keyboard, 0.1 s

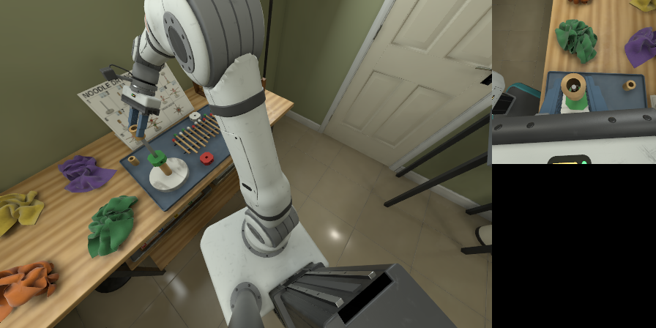R -351 379 377, -37 74 -56, -83 0 55, 31. Base. Camera 673, 0 84 55, 100 0 0

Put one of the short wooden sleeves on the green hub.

> f13 x30
